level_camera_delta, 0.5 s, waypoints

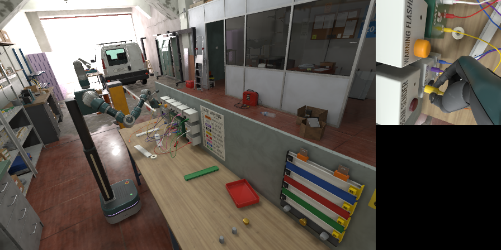R -362 596 1769, 17 43 89, 27 84 -46, 3, tips 16 33 124, 16 59 126, 7 44 64, -10 42 58, -22 41 52. Base. Camera 1763, -5 44 90, 99 11 0

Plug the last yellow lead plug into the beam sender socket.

R500500502500500500497t500506499i501493498m500500500r500500500l500500500 B500500500
